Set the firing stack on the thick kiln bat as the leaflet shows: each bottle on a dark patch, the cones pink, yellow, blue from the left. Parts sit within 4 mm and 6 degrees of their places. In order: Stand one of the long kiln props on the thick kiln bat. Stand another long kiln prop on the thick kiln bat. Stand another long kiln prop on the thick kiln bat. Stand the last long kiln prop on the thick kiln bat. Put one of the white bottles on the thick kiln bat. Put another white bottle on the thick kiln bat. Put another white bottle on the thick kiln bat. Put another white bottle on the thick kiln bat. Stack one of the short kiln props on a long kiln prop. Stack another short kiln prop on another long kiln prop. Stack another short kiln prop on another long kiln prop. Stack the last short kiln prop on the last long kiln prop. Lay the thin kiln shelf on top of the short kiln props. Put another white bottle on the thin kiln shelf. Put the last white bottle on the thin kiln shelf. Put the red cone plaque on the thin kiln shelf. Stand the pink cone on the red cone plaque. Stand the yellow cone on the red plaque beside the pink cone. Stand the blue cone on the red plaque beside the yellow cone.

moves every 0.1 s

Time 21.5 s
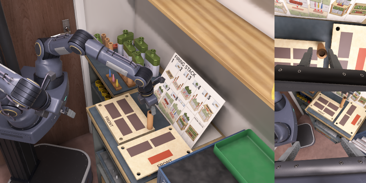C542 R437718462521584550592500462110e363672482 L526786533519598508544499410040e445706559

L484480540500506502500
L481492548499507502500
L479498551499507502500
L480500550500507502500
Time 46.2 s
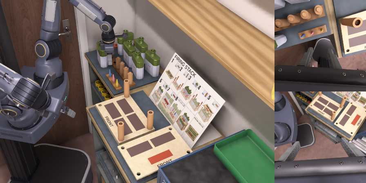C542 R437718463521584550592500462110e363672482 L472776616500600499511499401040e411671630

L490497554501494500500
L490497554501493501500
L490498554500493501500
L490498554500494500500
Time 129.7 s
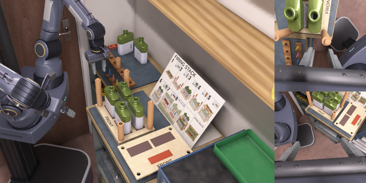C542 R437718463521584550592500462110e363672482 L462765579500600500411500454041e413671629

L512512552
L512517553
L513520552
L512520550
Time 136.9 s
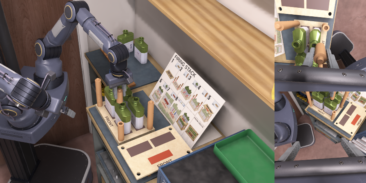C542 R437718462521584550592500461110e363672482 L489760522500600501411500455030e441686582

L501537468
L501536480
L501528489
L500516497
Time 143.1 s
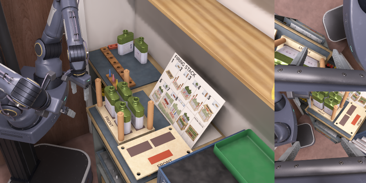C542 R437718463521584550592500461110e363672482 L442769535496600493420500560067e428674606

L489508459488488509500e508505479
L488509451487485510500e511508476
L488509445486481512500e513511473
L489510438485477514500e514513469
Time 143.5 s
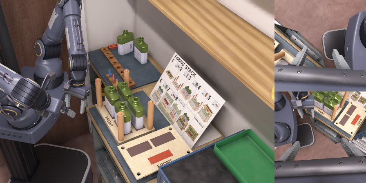C542 R437718463521584550592500461110e363672482 L437774514485595473409497541067e432677596

L492510433484473516500e514516466
L497511432484470517500e514519464
L502513431485466518500e513522461
L508516433486463518500e511526460
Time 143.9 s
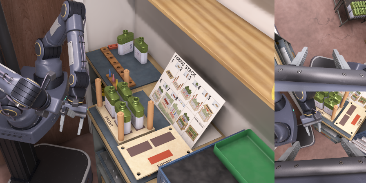C542 R437718462521584550592500461110e363672482 L436779484481582446403477500067e438685579

L515519437486461517500e508529460
L523520442486460516500
L528520449486459514500
L532519457486459512500
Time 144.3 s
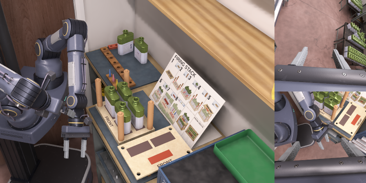C542 R437718462521584550592500461110e363672482 L445788458502567425426451455067e440698562

L533515465485460510500e498532467
L534511473485461507500e497532470
L534507482485462504500
L531504491485464503500
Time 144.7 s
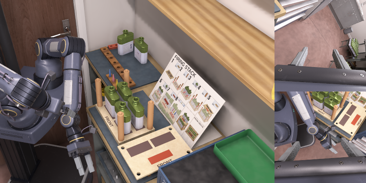C542 R437718462521584550592500461110e363672482 L457794446534554423461434436067e438711549

L529503499485465502500
L526503507486465500500
L523504515486465499500e490528481
L521506523486466499500e492529483
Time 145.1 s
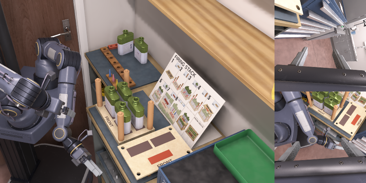C542 R437718462521584550592500462110e363672482 L471796447573539444500419442067e434722540

L520509529486467498500e490528485
L518511534486467497500e487529485
L515512537486469496500e487529486
L513513540485471494500e490529489
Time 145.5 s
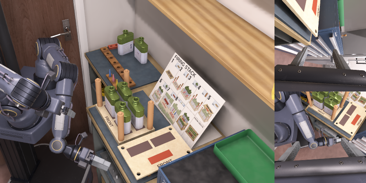C542 R437718462521584550592500461110e363672482 L479801461593528478519408465067e429734534

L510512540484473492500e489530489
L507509535485477491500e490527492
L504508531487480492500e491524494
L503506526489484492500e493520497
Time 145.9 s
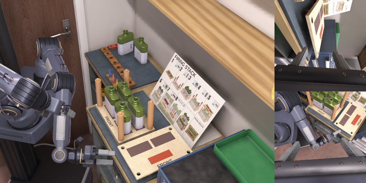C542 R437718462521584550592500462110e363672482 L483806476599516507516402493067e426745531

L501504519492489493500e493516497
L500502514494492495500
L499500509496495497500
L499500505
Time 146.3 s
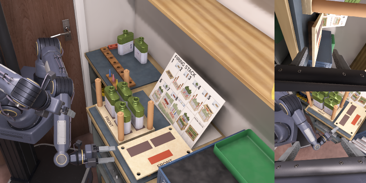C542 R437718462521584550592500461110e363672482 L483807482598509518509400504067e424750530

hold
L499499501
hold
hold
L508500503
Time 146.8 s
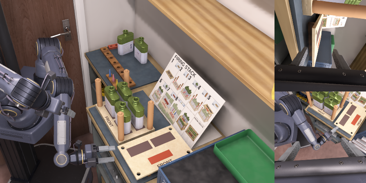C542 R437718462521584550592500461110e363672482 L483808482598509519509400504067e424750530

L521501505500500499500
L530501507
L534502508
L534501508
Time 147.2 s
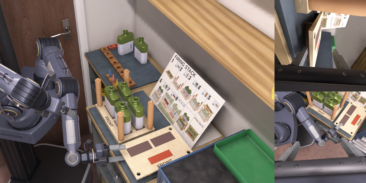C542 R437718462521584550592500461110e363672482 L497809484598508519508400504067e429752532

L532502507
L524501506
L514500504
L506500502
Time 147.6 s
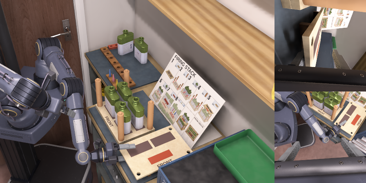C542 R437718462521584550592500461110e363672482 L506809486598508519508400504067e434754534

hold
hold
L499499502500500500460
L499499502500500500460
L500499501500500500460
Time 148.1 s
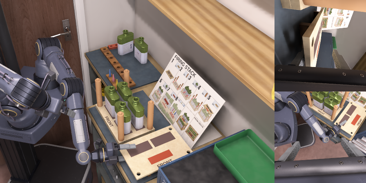C542 R437718462521584550592500461110e363672482 L506810486598508519508400504067e434755534

L500499501500500500460
L500498501499500500460
L500497501499500500464
hold
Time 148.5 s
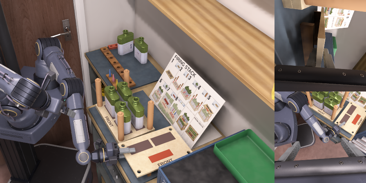C542 R437718462521584550592500461110e363672482 L506810486598509519508400504010e434755534

hold
hold
hold
L499496502500500498500
L499495502501500497500
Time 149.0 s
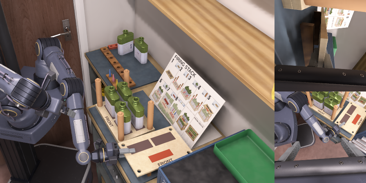C542 R437718462521584550592500462110e363672482 L506810486598509518508400504010e434755534

L499494501
L499493501501499495500
L499493501502500494500
L499492501502500493500
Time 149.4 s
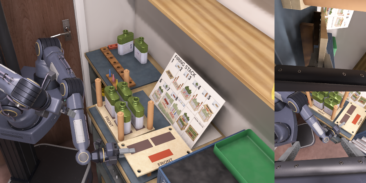C542 R437718462521584550592500462110e362672482 L506809486598508519508400503010e434755534

L500490501502500492500
L499491502502500492500
L499492502502500492500
L499492502502500492500
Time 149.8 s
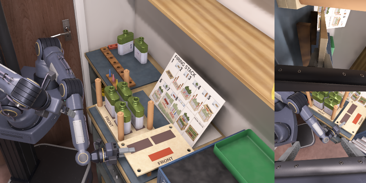C542 R437718462521584550592500462110e362672482 L506808486598504519504400502010e433755534

L499492501502500492500
L499490501502500491500
L499485502502500491500
L499478502502500492500
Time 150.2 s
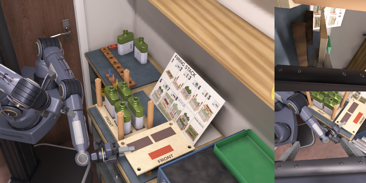C542 R437718462521584550592500461110e362672482 L506806486598499519499400500010e432756533

L499468502
L500458502501500494500
L500453502
L500455502
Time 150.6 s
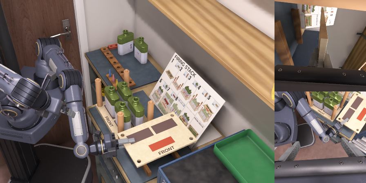C542 R437718462521584550592500462110e362672482 L506791486598497518497400500010e434743534

L499462502
L499472502
L499484502
hold
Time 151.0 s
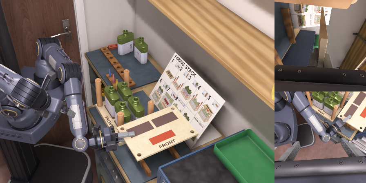C542 R437718462521584550592500462110e362672482 L506780486598497519497400500010e434734536

hold
L499496501501500494500
hold
L499489504501501494500
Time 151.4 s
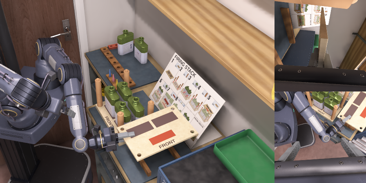C542 R437718462521584550592500461110e362672482 L506780486598496519496400499010e434735536

L499477508501503495500
L499465512501505495500
L498457517501507495500e498452520
L497453520501508495500e498448526
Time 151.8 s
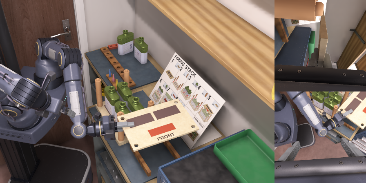C542 R437718462521584550592500462110e362672482 L505767491600497507497400499010e435718542

L496451523501509494500e497449531
L496456525500510494500e497454534
L496464527500511495500e497458536
L496475530500512495500e499465536
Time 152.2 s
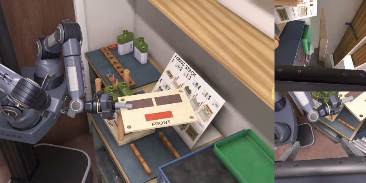C542 R437718462521584550592500462110e362672482 L503752502599497488497400499010e434697558

L496486530500512495500e500474531
L495492530499512495500e501479529
L495494529499512495500e503482528
L495495529499512495500
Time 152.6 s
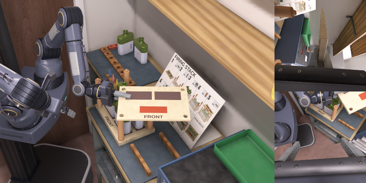C542 R437718462521584550592500462110e363672482 L501750514594498466497400499010e435686573

L495495530499513495500
L494495530499513495500
L494495530499513496500
L494495529498512496500
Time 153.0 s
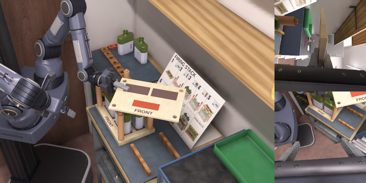C542 R437718463521584550592500462110e363672482 L498751527584500445498400498010e437681589

L494494529497512496500
L493494529497512496500
L493494530498512496500
L493494530498512496500
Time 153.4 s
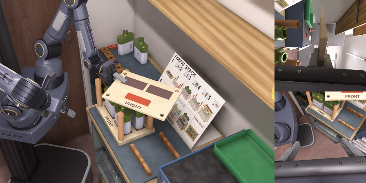C542 R437718463521584550592500462110e363672482 L495751539570501429498400497010e437678605

L493494529497513496500
L493495529496513496500
L494495530496513496500
L494495530496513496500
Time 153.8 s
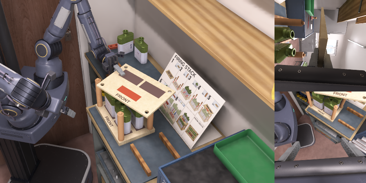C542 R437718463521584550592500462110e363672482 L492751552552502414498400496010e435678618

L493495530496512497500
L492497530496512497500
L492500530496513497500
L493507528496513498500
